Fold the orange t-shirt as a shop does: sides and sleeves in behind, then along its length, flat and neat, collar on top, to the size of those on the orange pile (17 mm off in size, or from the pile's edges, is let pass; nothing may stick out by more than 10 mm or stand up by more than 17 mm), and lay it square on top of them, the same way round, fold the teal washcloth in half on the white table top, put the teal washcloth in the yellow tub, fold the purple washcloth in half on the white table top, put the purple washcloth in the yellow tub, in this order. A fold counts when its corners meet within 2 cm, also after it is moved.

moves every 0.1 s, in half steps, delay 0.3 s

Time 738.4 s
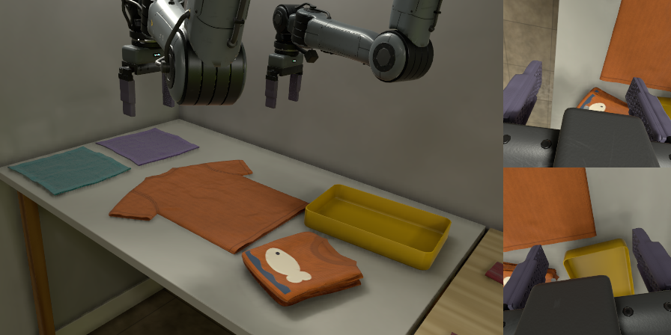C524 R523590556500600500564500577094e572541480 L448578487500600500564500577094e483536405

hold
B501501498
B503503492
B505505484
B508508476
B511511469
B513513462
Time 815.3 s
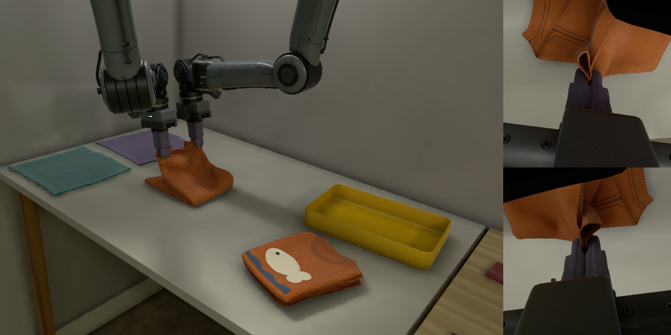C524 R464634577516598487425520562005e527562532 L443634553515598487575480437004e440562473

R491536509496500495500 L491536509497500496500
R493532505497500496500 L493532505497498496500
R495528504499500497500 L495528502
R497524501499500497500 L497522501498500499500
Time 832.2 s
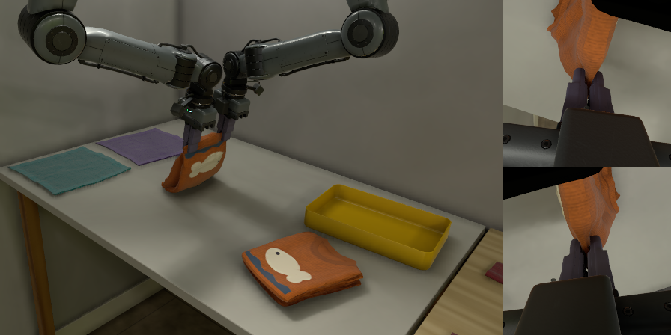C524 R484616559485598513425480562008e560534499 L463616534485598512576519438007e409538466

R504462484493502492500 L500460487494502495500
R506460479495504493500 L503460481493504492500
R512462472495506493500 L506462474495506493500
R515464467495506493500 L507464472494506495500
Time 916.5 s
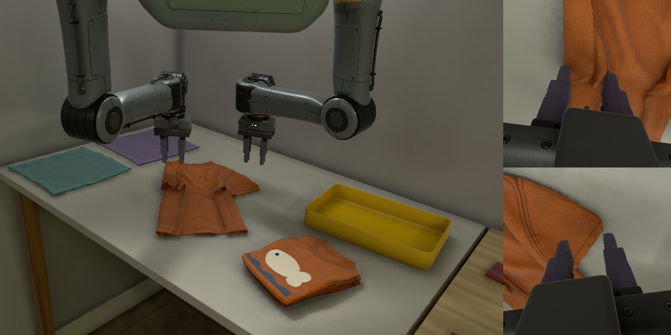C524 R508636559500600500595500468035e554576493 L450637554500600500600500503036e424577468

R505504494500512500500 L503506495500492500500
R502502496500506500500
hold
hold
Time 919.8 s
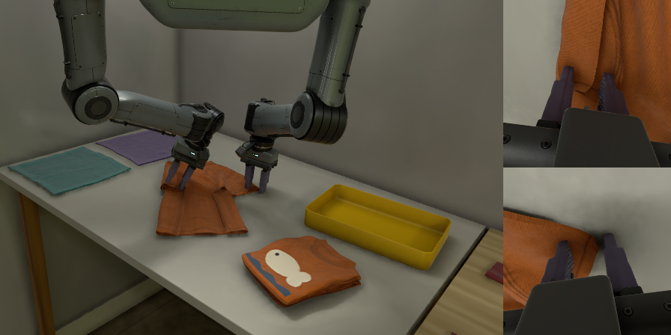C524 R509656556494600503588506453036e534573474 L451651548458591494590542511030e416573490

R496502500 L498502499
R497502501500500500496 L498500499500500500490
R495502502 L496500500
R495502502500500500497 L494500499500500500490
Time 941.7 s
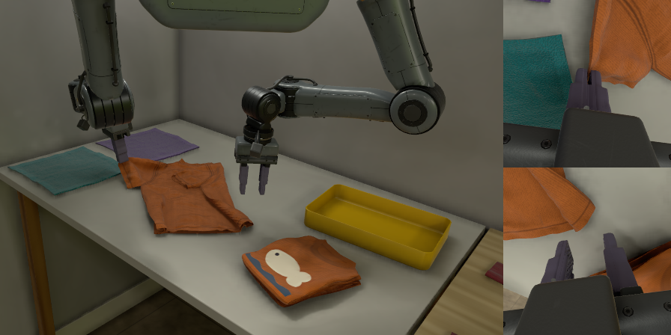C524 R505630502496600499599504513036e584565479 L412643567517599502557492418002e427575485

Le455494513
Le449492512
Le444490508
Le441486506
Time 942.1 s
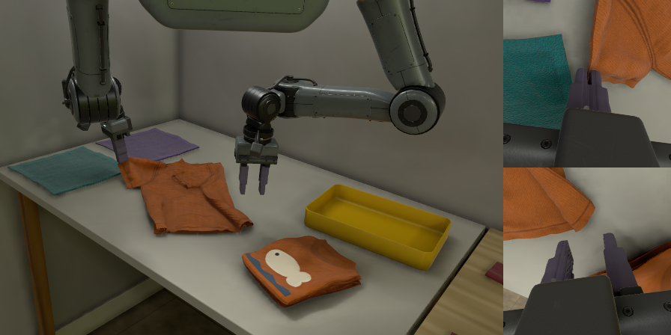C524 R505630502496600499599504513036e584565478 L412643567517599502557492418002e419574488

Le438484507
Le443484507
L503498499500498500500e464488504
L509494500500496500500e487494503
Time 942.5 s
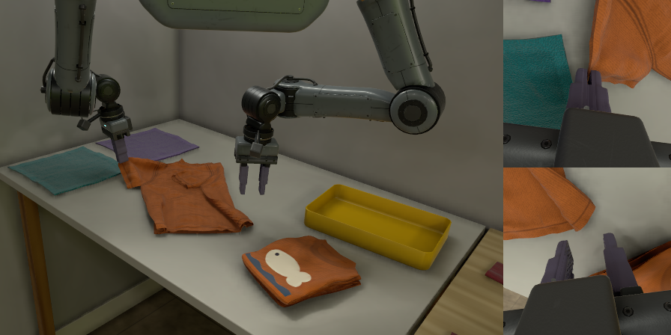C524 R505630502496600499599504513036e584565479 L412643567517599502557492418002e407572490

L514488503498492499500
L518482505498490499500e503498508
L526478506499486502500e468484515
L532476503496482503500e442470522
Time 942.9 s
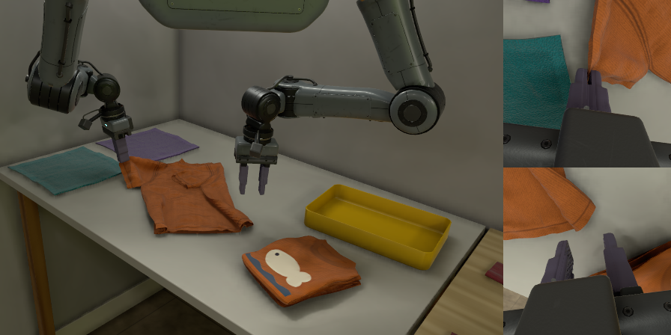C524 R505630502496600499599504513036e584565478 L413642567517599502560491420002e399569491

L533472501495478502500e442464531
R500500500 L538472501495474502500e451464534
L538474501495472502500e465468534
L536478500495470502500e478472534
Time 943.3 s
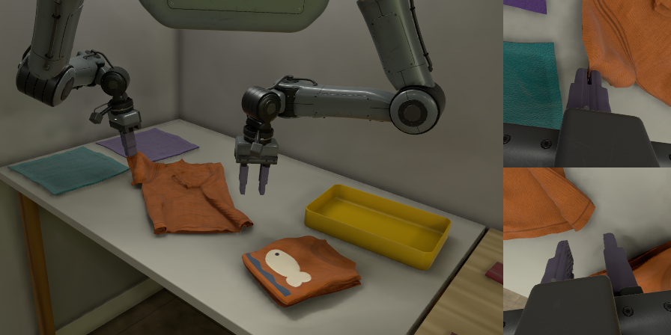C524 R505630502496600499599504513036e584565479 L419637567515599502569491428002e393566494

L533480501495468504500e485474533
L530480502497468505500e489474535
L528482503497468505500e491474536
L524484501495468504500e493474537
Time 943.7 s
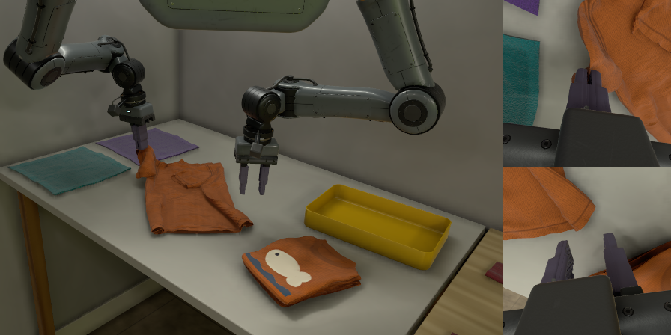C524 R505630502496600499599504513036e585565479 L428631568512599502585491448002e384558503

L524484501496468503500e497474537
L523486503497468505500e500474536
L523488503497468505500e503472538
L524490501495468504500e506474537
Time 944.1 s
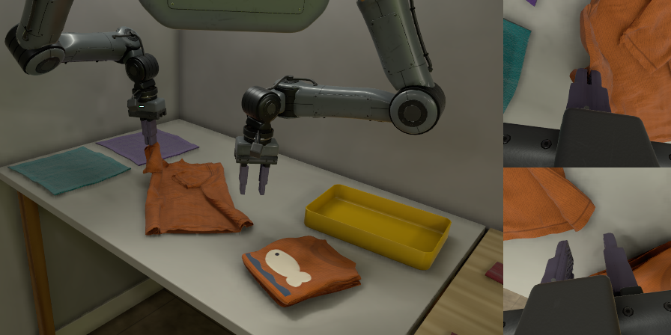C524 R505630502496600499599504513036e584565478 L433628568508600502594493467002e383553509

L522492500495468504500e510476537
L524494501497468505500e513478536
L526496502497468505500e518480534
L526500502497468505500e523484530
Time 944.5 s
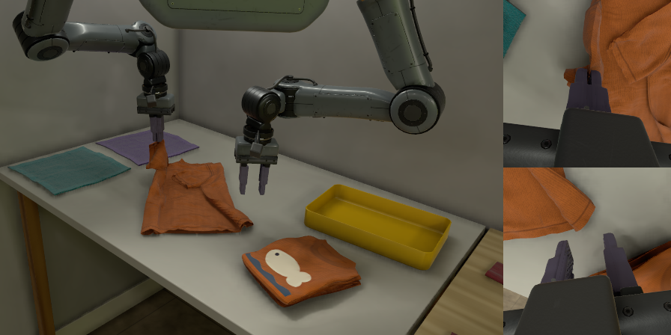C524 R505630502496600499599504513036e585565479 L438626568503600501600497491002e383547517

L528502503496468503500e526490524
L529504504497468501500e525494522
L528508503497468501500e525494522
L529512501496470503500e527492523
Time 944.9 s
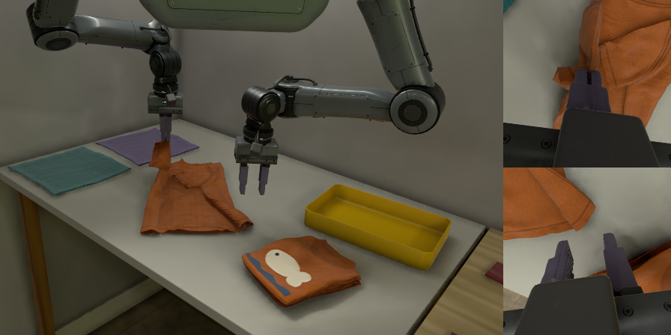C524 R505630502496600499599504513036e585565479 L444625569499600499598501519002e389543526

L529516504498470504500e529490522
L531516505499468502500e530492520
L532518503497468501500
L532520503498468504500
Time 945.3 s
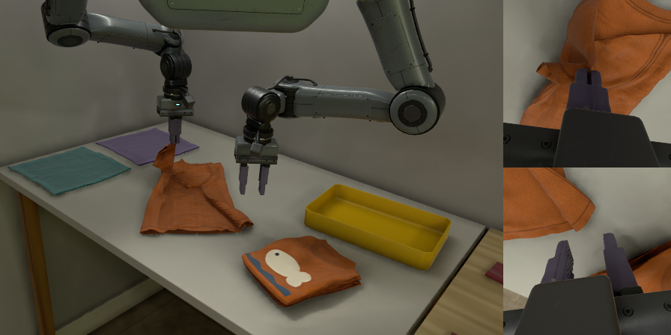C524 R505630502496600499599504513036e584565479 L451628569498600497591503542002e395541531

L536522505498468504500e548532493
L539524507499468502500e557550475
L540530505496468503500e569552470
L541534503495470504500e574538477
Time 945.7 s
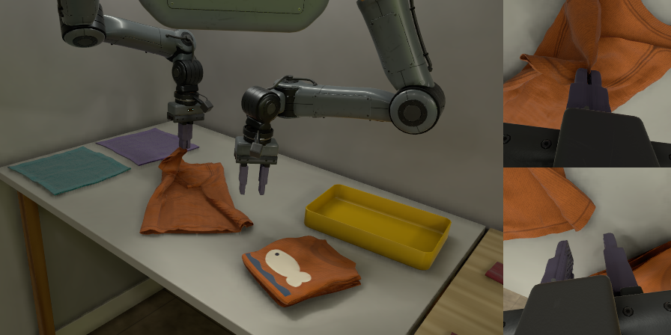C524 R505630502496600499599504513036e584565478 L458632571497600495578506563002e404544532

L545538505497472505500e571522489
L544542507497474505500e567510496
L542540506498478504500e563504496
L536536505498482504500e555502494
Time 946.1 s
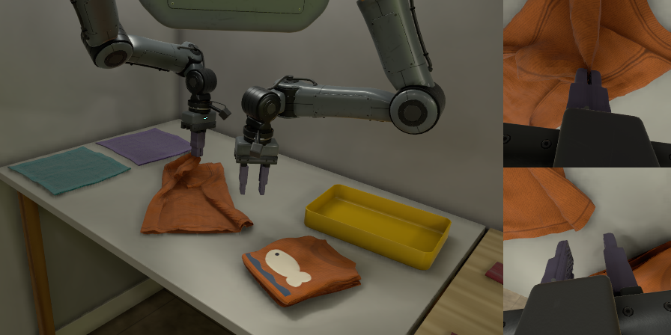C524 R505630502496600499599504513036e584565479 L467639571496599491561510579002e420552527

L529530506498484504500e546502494
L523524503499488502500e534502495
L514514503500494500500e521502495
L508508502500496500500e511502497
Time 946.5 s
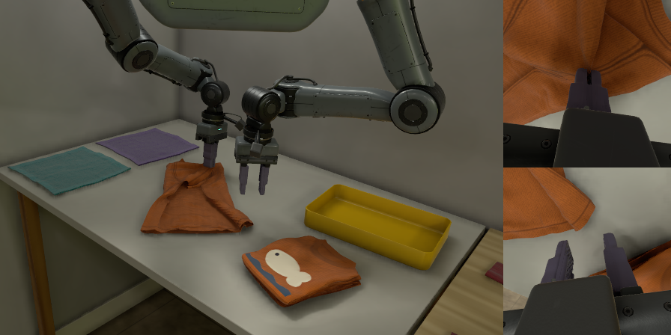C524 R505630502496600499599504513036e585565479 L475647572495599488549513586002e431553527

L504504502e504502497
hold
hold
hold
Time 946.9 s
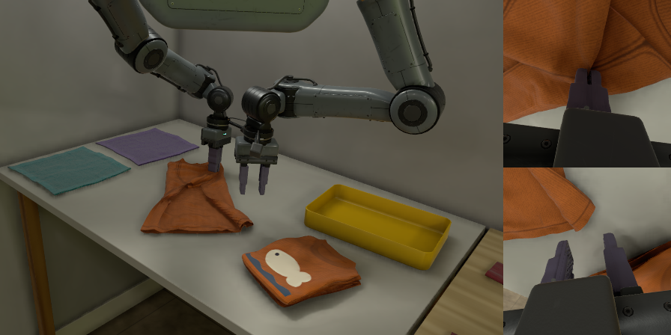C524 R505630502496600499599504513036e584565479 L478650573495599487544514588002e436553526

L502500501500500500509
L503500504500500500522
L504500509503500499500e502504496
L505500512e501510489
Le500516482
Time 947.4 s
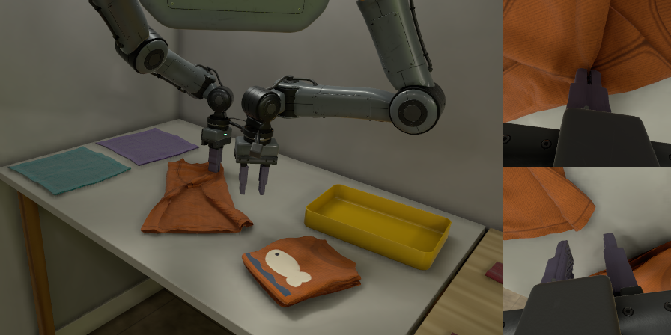C524 R505630502496600499599504513036e584565479 L478650573495599487545514588002e437553526

Le498524474
Le497528467
Le500528464
Le503526463
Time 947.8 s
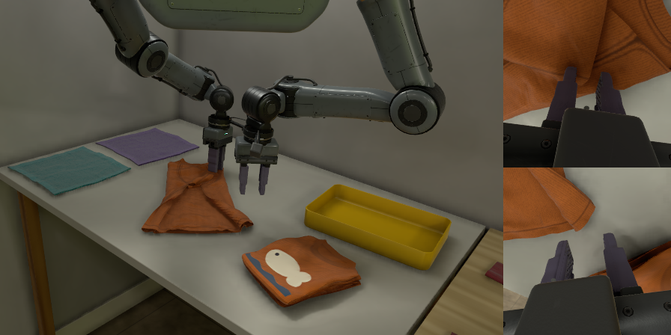C524 R505630502496600499599504513036e584565478 L479650574495599488545513589024e437554524

L502500501502500501511e504522466
L504500506503500499500e505510482
L506498514503500499500
L507494517505500498500
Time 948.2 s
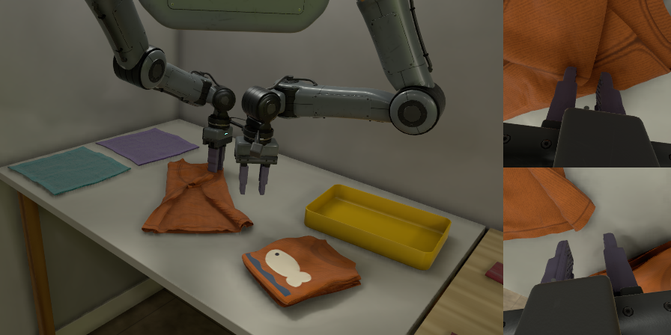C524 R505630502496600499599504513036e584565478 L479650574495599488544513589024e437560517

L510490516508500497500
L507488513508500497500
L505480512506500496500
L504470509506500496500
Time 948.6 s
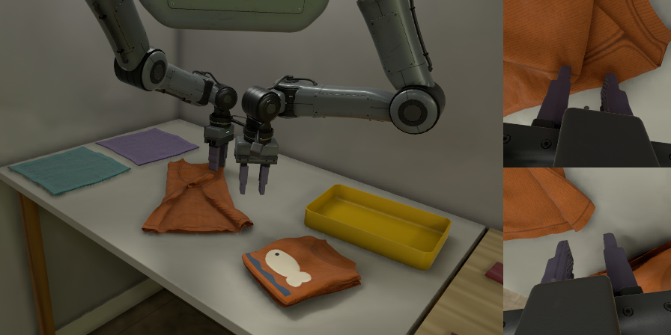C524 R505630502496600499599504513036e584565479 L480649578497600492545509589035e438561515

L501458503505502498500
L484444483505510498500
L465436467504522497500
L452446453503526499500
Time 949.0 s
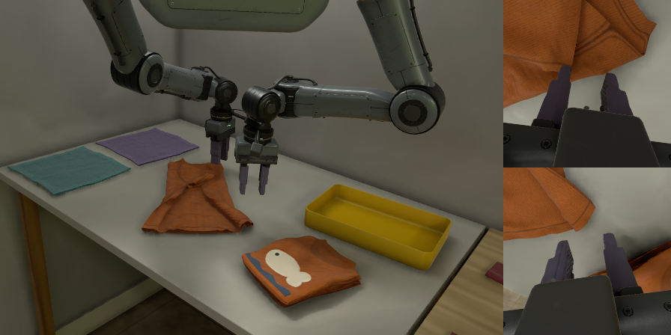C524 R505630502496600499599504513036e584565479 L481644580499600496545504589035e437563513

L453464451503528499500
L455482448501528498500
L458496447500528500500
L460502446499530502500
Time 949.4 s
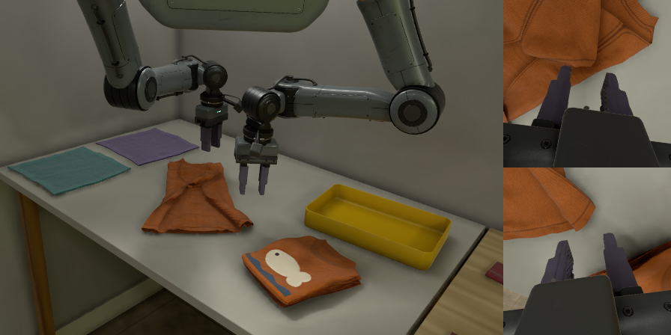C524 R505630502496600499599504513036e584565479 L473630571500600500561500579035e436571496

L461502444500530500500e506514431
L465500442500528500500e506512427
L466502440500526500500e504508430
L469502442500526500500e502504434
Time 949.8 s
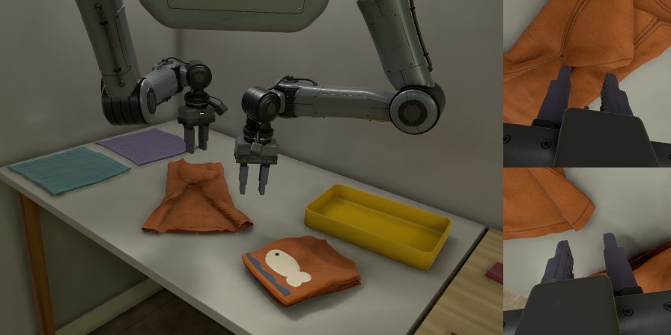C524 R505630502496600499599504513036e584565479 L465630560501600501575499566035e438574486

L469502442500526500500e499500432
L470502440500526500500e498498434
L473502439500526500500e494496432
L475500440500526500500e495492435
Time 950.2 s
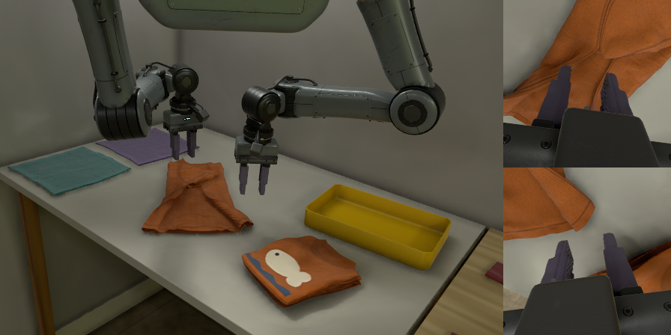C524 R505630502496600499599504513036e584565478 L457630547501600501587499549035e439575470

L475502438500526500500e500490439
L475502438500524500500e492488437
L478502437500524500500e484486435
L478502437500524500500e483484442
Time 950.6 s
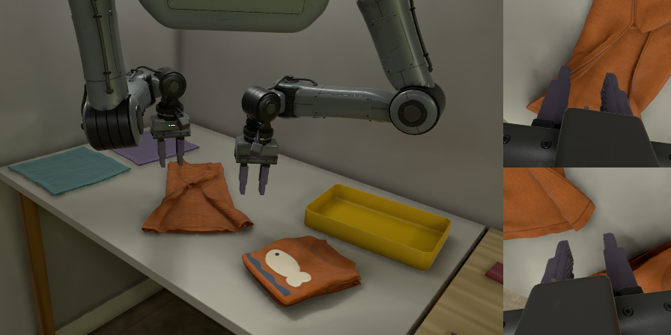C524 R505630502496600499599504513036e584565478 L451630534502600501595498531035e438575455

L480504438501522498500e475482443
L482504439499520497500e463480441
L482504439498522499500e457478444
L485504441500522500500e449480451
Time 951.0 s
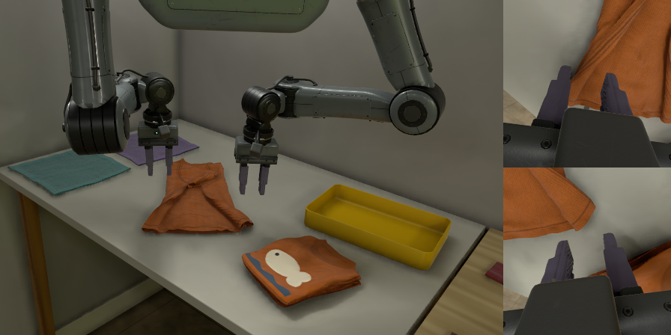C524 R505630502496600499599504513036e584565478 L446630520502600501599498513035e435572441

L485504441500520500500e433480459
L486504444500518500500e414478470
L488504449500516500500
L490504454501514498500
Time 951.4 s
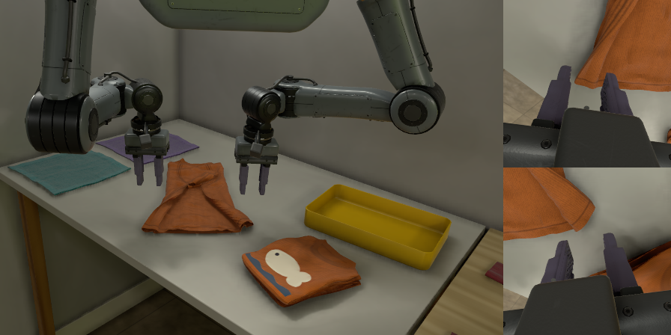C524 R505630502496600499599504513036e584565479 L442631505503600500600497494035e421566427

L492502458501512498500
L493502474500508500500
L500502491
hold
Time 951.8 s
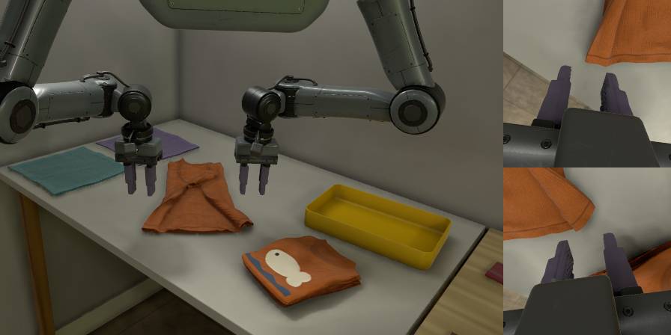C524 R505630502496600499599504513036e584565479 L440632495503600501599497484035e401561425

hold
R497500501500498500500 L499502502
R497500501500496500500 L502506501498502499500
R496502503499492502500 L504512502
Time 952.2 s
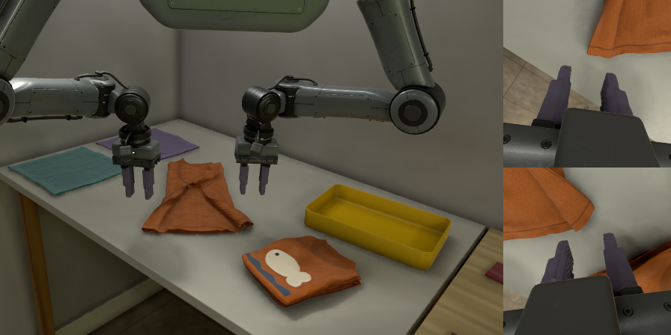C524 R505630502496600499599504513036e584565479 L440632493503600501598497482035e391558427

R498504504499486502500 L505516503499504497500
R495506506500480500500 L504522506499506497500
R492510507499478502500 L506526505499506497500
R494516508499474502500 L509530505499506497500
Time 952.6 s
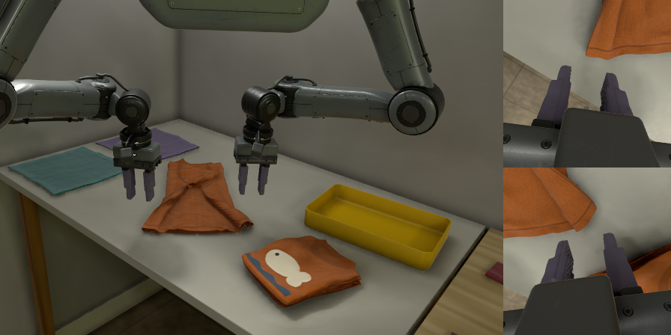C524 R504631502496600499598504518036e584566478 L440634493504600500598496481035e392558428

R498520508499472502500 L508530506498506499500
R498524508499474502500 L506530505499506497500
R499528506499474502500e520496589 L507532504499506497500
R499532506499474502500e520492593 L504532502500506500500
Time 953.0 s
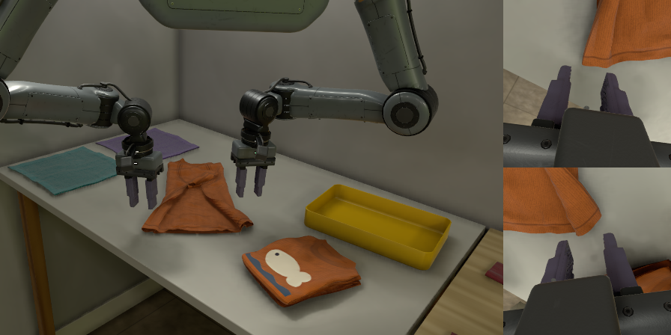C524 R503634504495600498593505536036e582567481 L441640495505600499597494476035e387559433

R504536506499474502500e515488575 L504532505
R504542502499480502500 L504530500
R504544502499488502500 L501528498
R504546505499494502500 L500524500
